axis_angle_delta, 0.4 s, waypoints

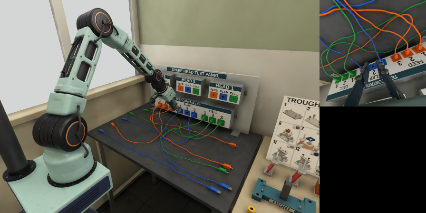R 669 20 119, 57 -10 -82, 19 98 1, 25. Base. Camera -134 -508 570, 71 57 -41, 62 -79 -3

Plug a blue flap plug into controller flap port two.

position: -9.8 -10.8 -0.3; rotation: -0.01 0.03 -1.00 23.4; gripper: 2.6
